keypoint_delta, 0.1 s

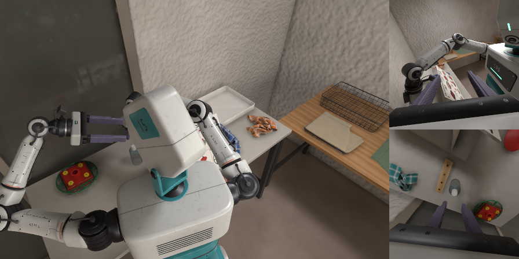R -322 887 898, -26 95 18, -58 0 -81, 46. L -274 638 668, 89 35 30, 32 1 -95, 85. Base. Camera 1120, 0 69 72, 100 0 0

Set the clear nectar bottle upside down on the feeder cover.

R496542501503498504497498509 L500500500 B500500500
